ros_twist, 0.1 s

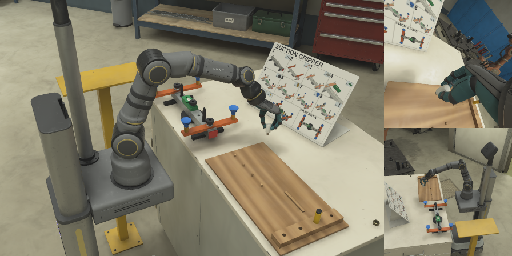R 542 -98 1066, 0 0 -100, 79 -61 0, 12, tips 12 26 105, 20 50 106, 6 51 105. Base. Camera -215 -1050 1885, 35 74 -57, 90 -43 1

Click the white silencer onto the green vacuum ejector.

twist: {linear: {x: -0.031, y: 0.239, z: -0.002}, angular: {x: 0.00, y: 0.00, z: 0.11}}
gripper: {position: 0.000}
thumb: {thumb_x: 0.000, thumb_y: 0.000, thumb_z: 0.000}
index: {index_x: 0.000, index_y: 0.000, index_z: 0.000}
middle: {middle_x: 0.000, middle_y: 0.000, middle_z: 0.000}
cmd_vel: {linear: {x: 0.000, y: 0.000}, angular: {z: 0.00}}
